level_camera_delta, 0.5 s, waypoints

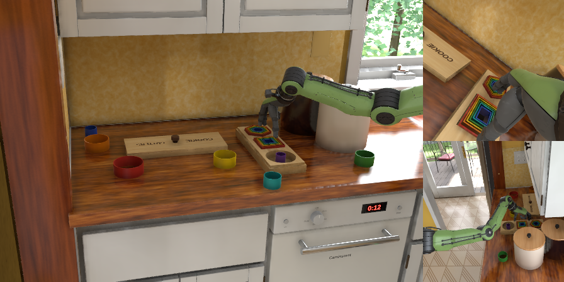R 209 619 1572, -2 100 1, -31 -2 95, 91, tips 15 -6 124, 24 100 126, 7 100 125, -10 40 66. Base. Camera 710, 1 39 92, 100 -2 0

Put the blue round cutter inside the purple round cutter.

R499500500500500500499t500501500i500499500m500500500r500500500 B579501514
